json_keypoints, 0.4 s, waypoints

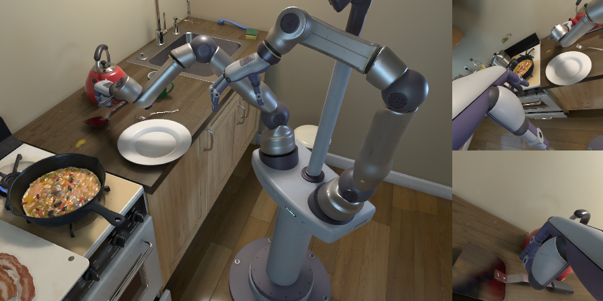R 578 -627 51, 11 -39 -92, 24 -88 40, 0, tips 24 49 88, 22 52 137, 5 36 98, -11 31 88. L 318 -40 324, 0 0 -100, -89 47 0, 106, tips 17 12 136, 28 -115 137, 6 -116 138, -18 -116 134. Camera 778 627 840, -41 -64 -65, -86 51 4
{"right": {"points": [565.5, -580.7, 160.9, 576.1, -618.5, 47.1, 580.9, -636.1, 55.1], "thumb": [23.6, 48.6, 88.3], "index": [22.4, 51.8, 137.0], "middle": [5.5, 36.3, 98.4], "ring": [-10.9, 31.0, 88.3]}, "left": {"points": [318.2, -40.2, 444.1, 262.8, -11.1, 324.0, 373.9, -69.5, 324.2], "thumb": [16.5, 12.1, 135.8], "index": [28.4, -114.9, 137.3], "middle": [5.5, -115.6, 137.8], "ring": [-17.6, -116.1, 133.8]}}

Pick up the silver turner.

{"right": {"points": [565.4, -580.8, 156.2, 576.1, -618.6, 42.4, 581.0, -636.3, 50.5], "thumb": [23.9, 49.2, 89.0], "index": [22.8, 51.7, 136.6], "middle": [5.5, 36.3, 98.5], "ring": [-11.0, 31.0, 88.1]}}
